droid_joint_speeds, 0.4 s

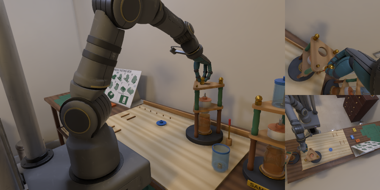R joints 50 19 57 98 -42 41 42, 555 -24 318, 0 0 -100, 96 -27 0, 9, tips 13 26 104, 17 48 105, 3 48 105. Torso joints 568. Base. Camera -95 -416 492, 60 74 -30, 76 -65 -8

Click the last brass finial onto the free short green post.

[-0.08, 0.01, -0.01, -0.03, -0.01, 0.03, 0.02, 1.00, 0.000, 0.000, 0.000, 0.000, 0.000, 0.000, 0.000, 0.000, 0.000, 0.000, 0.000, 0.000, 0.000]
